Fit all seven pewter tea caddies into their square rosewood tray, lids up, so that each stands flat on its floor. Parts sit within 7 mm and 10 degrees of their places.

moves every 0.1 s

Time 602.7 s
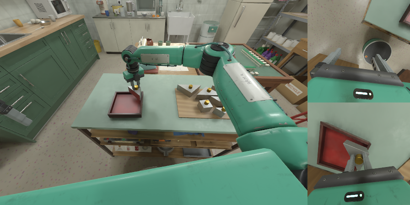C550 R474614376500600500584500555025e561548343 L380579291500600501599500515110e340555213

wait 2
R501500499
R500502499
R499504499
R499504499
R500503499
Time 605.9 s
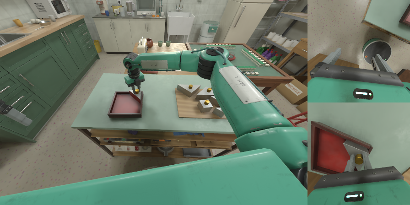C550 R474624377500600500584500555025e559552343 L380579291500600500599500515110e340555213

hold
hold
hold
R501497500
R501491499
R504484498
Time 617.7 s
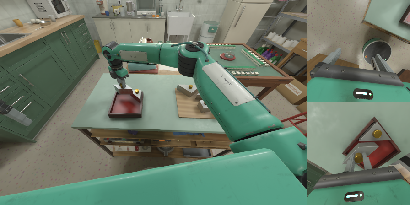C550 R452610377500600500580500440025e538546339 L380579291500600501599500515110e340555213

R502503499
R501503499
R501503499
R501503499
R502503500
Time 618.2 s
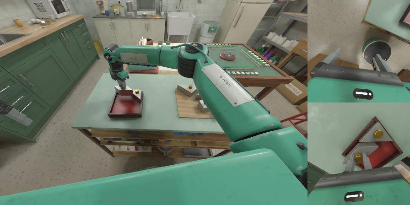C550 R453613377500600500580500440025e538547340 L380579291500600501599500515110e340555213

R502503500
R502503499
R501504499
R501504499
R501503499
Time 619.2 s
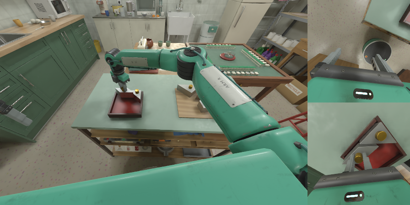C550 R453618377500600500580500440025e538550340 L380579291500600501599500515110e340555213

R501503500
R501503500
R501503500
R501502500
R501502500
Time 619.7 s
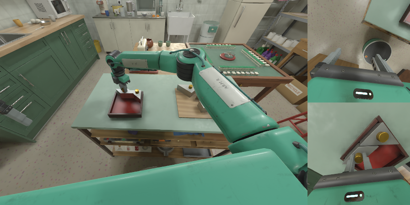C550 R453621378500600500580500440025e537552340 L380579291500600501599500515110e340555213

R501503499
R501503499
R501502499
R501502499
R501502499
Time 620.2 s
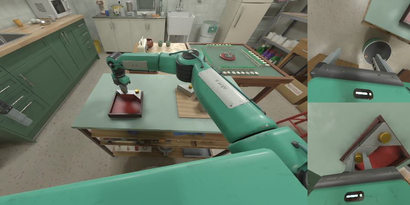C550 R453623378500600500580500440025e537553340 L380579291500600501599500515110e340555213

R501501499
hold
hold
R501498499500500500500
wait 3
R501499499500500500511
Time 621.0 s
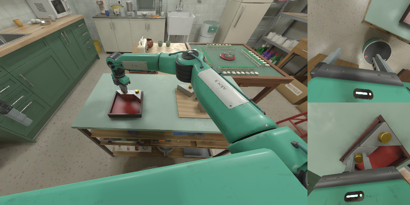C550 R453623378501600500580500440025e537553340 L380579291500600500599500515110e340555213

hold
hold
hold
R502497499
R502491499
R505483500
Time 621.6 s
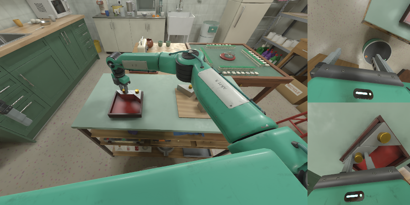C550 R453622378501600500580500440036e537552340 L380579291500600501599500515110e340555213

R513475500
R526474501
R543481503
R554490504500499500512
R559496505
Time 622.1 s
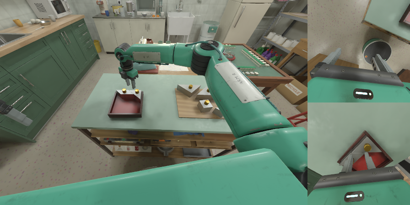C550 R466613379500600501580500440038e554546342 L380579291500600501599500515110e340555213

R559498505
R558500504499499500500
R558500504
R559499504500499500500e548497493
R559499505500499500500e547496490
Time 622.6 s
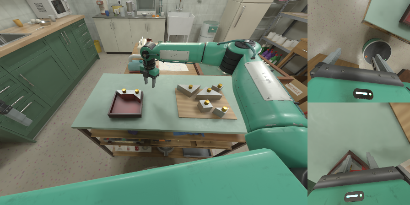C550 R496612382500600500581500441048e583545340 L379579291500600501599500515110e340555213

R558499505500499500500
R558499505500499500500
R558499505
R558499504499499500500
R558500504
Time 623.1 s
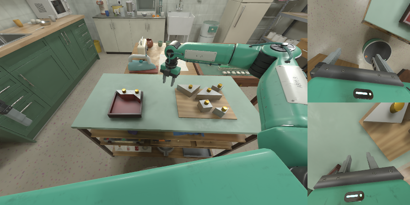C550 R530612385500600500582501443048e607545332 L379579291500600501599500515110e340555213

R558500505500499500500e536500480
R558499505
R558498504500499499500
R558499504
R558499505500499500500
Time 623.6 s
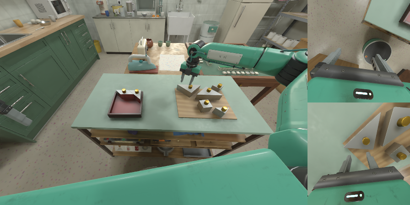C550 R557612387500600500583500444048e625546321 L379579291500600501599500515110e340555213

R558499505
R558499505500499500500e521502481
R558500505e519501481
R557499505501499500500e518502481
R557500504
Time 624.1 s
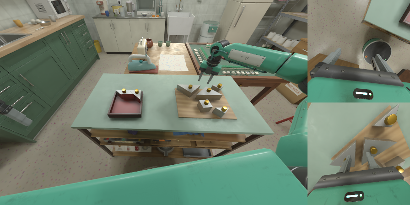C550 R591612390499600500584501446048e637548309 L379579291500600500599500515110e339555213

R557500505500499499500
R556502505
R550503504500499500500
R541506503
R531509502
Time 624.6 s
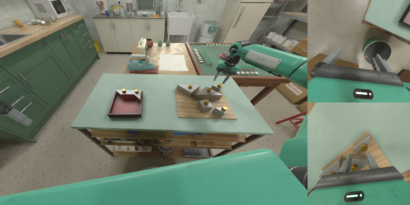C550 R616613392499600500585501447048e643551302 L379579291500600501599500515110e339555213

R518510501
R508508500
R502504500
hold
R500499499
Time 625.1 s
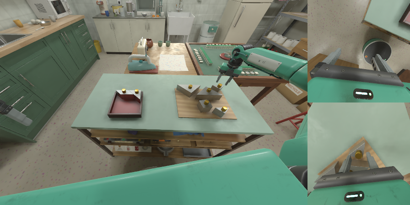C550 R623618393499600500585501447048e643552302 L379579291500600501599500515110e339555213

hold
hold
hold
R498499499
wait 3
R499504498
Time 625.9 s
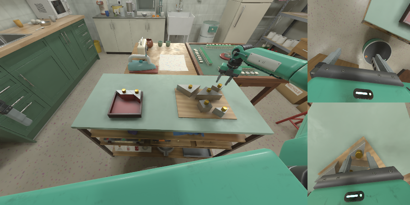C550 R623618393499600500585500447048e643552302 L379579291500600501599500515110e339555213

R499509498500500499500
R500512498e498499502
R500512498
R499510499501500500500
R500508499
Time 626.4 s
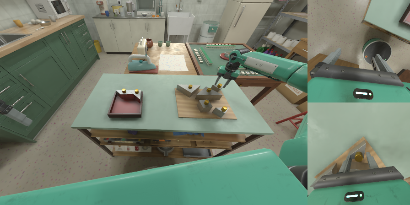C550 R622624392500600500585500447048e643553302 L379579291500600500599500515110e339555213

R500504499
hold
hold
R500498499500500500460
R500498499500500500460
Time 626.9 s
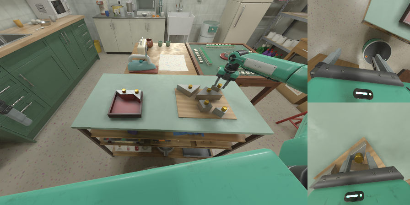C550 R622625392500600500585500447035e643553302 L379579291500600501599500515110e339555213

R500499499500500500464
hold
R500498499
R500492499
R500483499
R500471499
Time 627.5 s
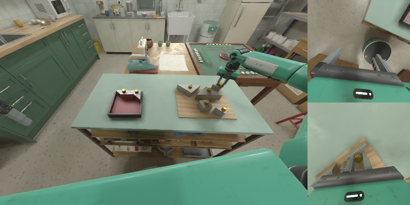C550 R622622392500600500585500447025e643552302 L379579291500600500599500515110e339555213

R500462499
R500460499
R500464499
R500474499
R500482499
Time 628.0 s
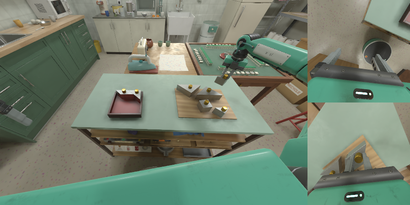C550 R622604392500600500585500447025e643548301 L379579291500600501599500515110e339555213

R500491499
R500496499
hold
hold
R493498497
R485497494500501500500
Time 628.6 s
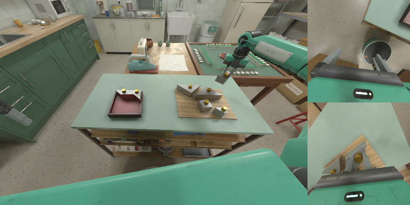C550 R621602392500600500585500447025e643547301 L379579291500600500599500515110e339555213

R473497491500503500500
R463496488500506500500e497494503
R453496485500511500500
R447496483500515500500
R445497483500518500500
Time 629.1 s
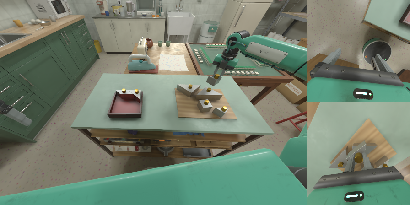C550 R601601386501600501576500435025e642545302 L379579291500600500599500515110e339555213

R445498483500519501500
R445498482500519501500
R445499482499519501500e484491517
R445499483499519500500e481492520
R445498483500519500500e479493521
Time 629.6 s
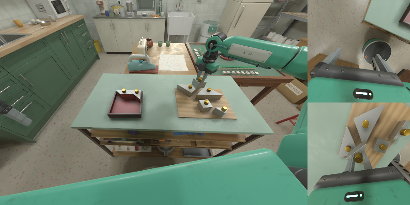C550 R571601378501600500549500413025e635543310 L379579291500600501599500515110e339555213

R445499482500519500500e476492522
R445498482500519501500
R445499483500519501500
R445499483500520501500
R446499483500519500500
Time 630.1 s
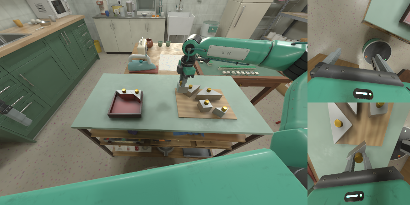C550 R542601369501600500515500401025e621539322 L379579291500600500599500515110e339555213

R446499483500519500500e462491523
R446499483500519501500e461490521
R445498483500519501500
R446498482500519500500
R446499483500519500500
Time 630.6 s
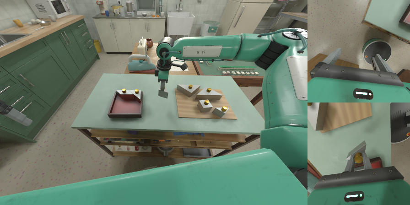C550 R512601361501600500481500402025e600535333 L379579291500600500599500515110e340555213

R446499483500519501500
R446499483500519501500e451494512
R450499484500515501500e452494509
R454499485500510500500
R462502487500505500500
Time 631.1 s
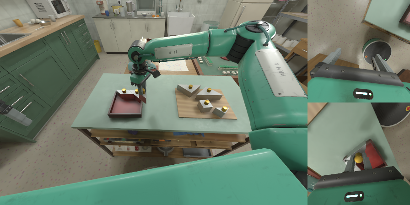C550 R485601353501600499453500412025e576532339 L379579291500600501599500515110e340555213

R471505490500502501500
R482509494501501501500
R490513496
R496514497500500500500
R500512499
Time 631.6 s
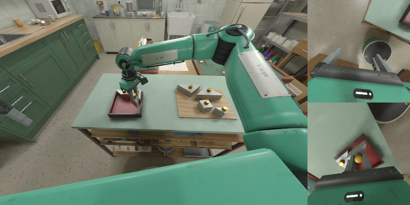C550 R475607350501600500451500413025e566535341 L380579291500600501599500515110e340555213

R501506500
hold
R501499499
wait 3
R502499499
R503499499
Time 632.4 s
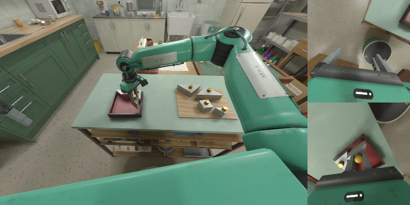C550 R475609350501600500451500413025e566536341 L380579291500600501599500515110e340555213

hold
hold
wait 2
R501500500
R501502500501501501500
R501504499
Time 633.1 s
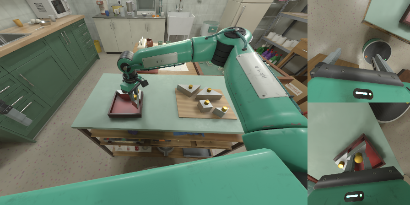C550 R475610350500600500451500413025e566536341 L380579291500600501599500515110e340555213

R501504499
R501503499
R501503499
R501503499
R501504500
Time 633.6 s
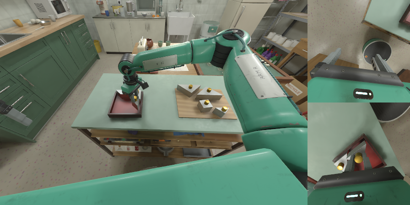C550 R475613350500600500451500413025e566538341 L380579291500600501599500515110e340555213

R501504500
R501504500
R501503499
R502504499
R502504499
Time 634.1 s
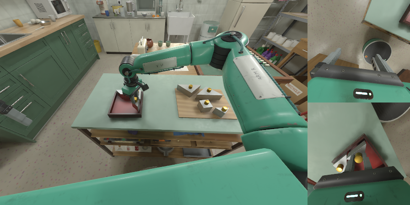C550 R475616350500600500451500413025e566539342 L380579291500600501599500515110e340555213

R502504500
R501503500
R501503499
R501503499
R501503499
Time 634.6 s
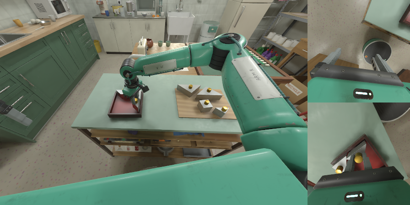C550 R475618351500600500451500413025e566541342 L380579291500600501599500515110e340555213

R501503499
R501503499
R502503499
R502503499
R502503499
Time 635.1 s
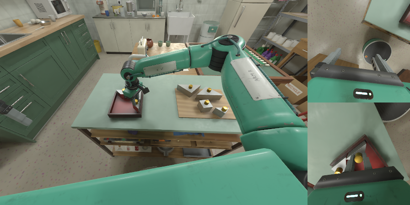C550 R476620350500600500451500413025e566542342 L380579291500600501599500515110e340555213

R502503499
R502503499
R502503499
R501503499
R501503499
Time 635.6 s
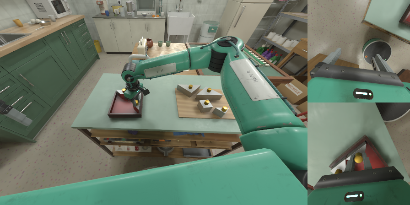C550 R476622350500600500451500413025e566543342 L380579291500600501599500515110e340555213

R501503500
R501502500
hold
hold
R501499500
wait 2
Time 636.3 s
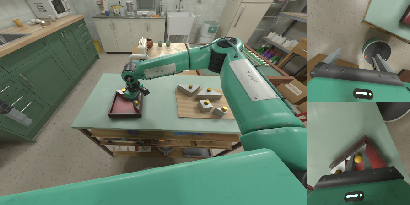C550 R476623351500600500451500413025e566544342 L379579291500600500599500515110e340555213

R501499499
R501499499500500500511
hold
hold
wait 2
R501495499
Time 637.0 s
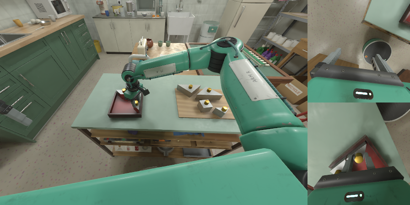C550 R476623351500600500451500413036e566544342 L380579291500600501599500515110e340555213

R502488499
R509479499
R518473499500499500500
R534476500500498500500
R549486501500496500512
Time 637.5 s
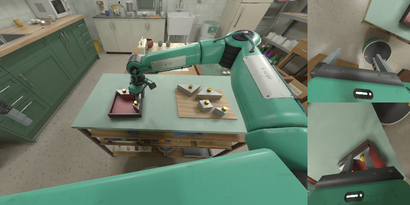C550 R483613351500600501452500412036e574538341 L380579291500600501599500515110e340555213

R558494501500495500500
R559498501500495500500e555497486
R558499501500495500500
R558499501500495500500
R558499501499495500500
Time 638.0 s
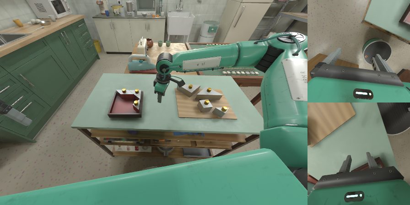C550 R513612351499600501460501408048e603538333 L379579291500600501599500515110e340555213

R559500500499495499500
R558500500500495499500e547504472
R558499501500495500500e544503469
R558499501500495500500
R559500501500495499500
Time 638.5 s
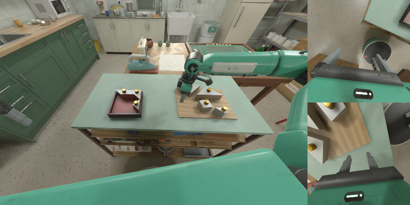C550 R547612352499600500470500405048e629541316 L379579291500600501599500515110e340555213

R558500501500494499500
R558499501500494500500
R556500501500495500500e532508461
R554502501500496499500
R546505501500497499500
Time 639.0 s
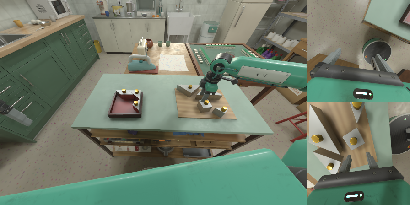C550 R576613353500600500479500402048e647547296 L379579292500600501599500515110e339555213

R537509500
R524511500
R513511500
R504507500
hold
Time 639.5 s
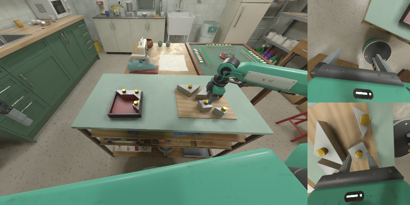C550 R585618353500600500480500402048e651550288 L379579292500600500599500515110e339555213

R500499499
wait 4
R499499499
hold
hold
hold
R500504499
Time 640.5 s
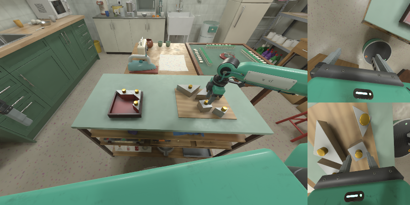C550 R585618353500600500480500402048e651550289 L379579292500600501599500515110e339555213

R499509499
R499512499
R500512500
R500510500
R500507499
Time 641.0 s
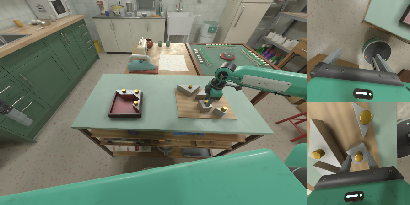C550 R585623353500600500480500402048e651552290 L379579292500600501599500515110e339555213

R500504499
hold
hold
R501499499501500500460
R501499499501500500460
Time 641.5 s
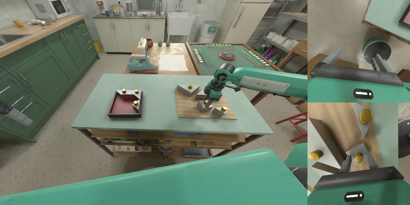C550 R585625353500600500480500402044e651552290 L379579292500600501599500515110e339555213

R500499499500500500460
R500499499500500500475
R500498499
R500492499
R500483499
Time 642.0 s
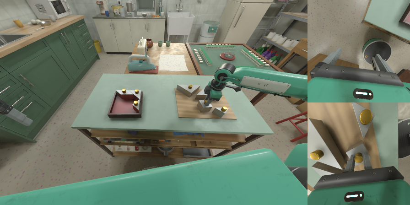C550 R585624353500600500480500402025e651552289 L379579292500600500599500515110e339555213

R500472499e500490498
R500463499
R500461499
R500465499
R501474499
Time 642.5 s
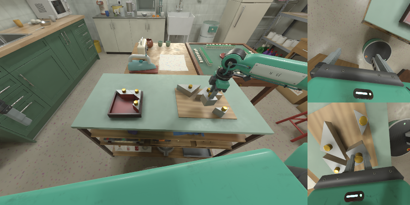C550 R585606353500600500480500402025e652547288 L379579292500600501599500515110e339555213

R501482499
R500491499
hold
hold
hold
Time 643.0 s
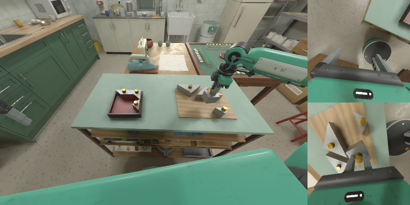C550 R585602353500600500479500402025e652546288 L379579292500600500599500515110e339555213

R493498499
R485497500500499500500
R472497501500497500500
R462497502500496500500
R452496502500493500500e474485536
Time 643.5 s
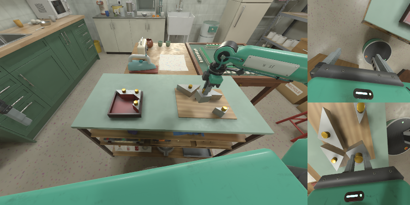C550 R571601354500600500484500401025e647544296 L379579292500600500599500515110e339555213

R446496502500490500500e468484540
R443497502500489500500e464486541
R442498502500490501500e461489540
R443498503500490501500e458490538
R443498503500489501500e456491536
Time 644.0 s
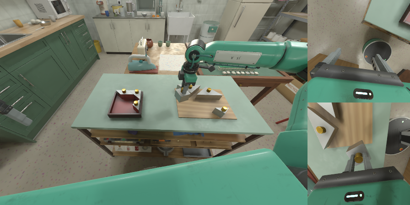C550 R541601356500600500503500400025e628537316 L379579291500600500599500515110e339555213

R444499502500489500500e453494534
R443498502500489500500e452495531
R443499502500489501500e450496528
R443498503501489501500
R444498503501489500500
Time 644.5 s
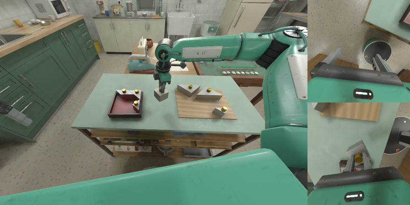C550 R510601358500600500524500403025e602534332 L379579291500600501599500515110e340555213

R444499503500489500500
R444499503500490501500
R445498503500490501500e446501512
R447498502500491501500e446502509
R450499502501492500500e448504506
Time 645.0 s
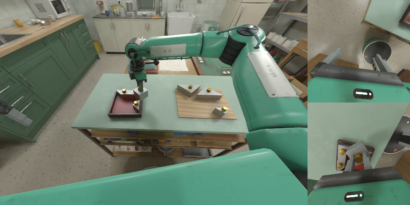C550 R481601360501600499541499409025e574535340 L379579291500600500599500515110e340555213

R459501503e457504503
R468502502501498501500e466504501
R481504501
R490506500
R497504501
